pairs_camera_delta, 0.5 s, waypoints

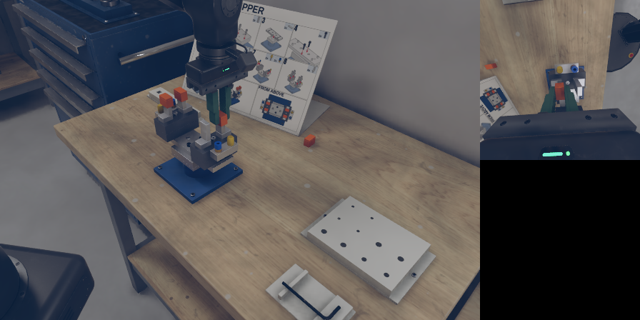R -41 -89 756, 0 78 63, -74 43 -52, 16. Base. Camera 1386, -1 -78 -63

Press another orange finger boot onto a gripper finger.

position x=+0 y=-4 z=-3 rotation rx=-0.2 ry=+0.0 rz=+0.1 grip=-16 | base forward=+0 left=+0 turn_left=+0.0
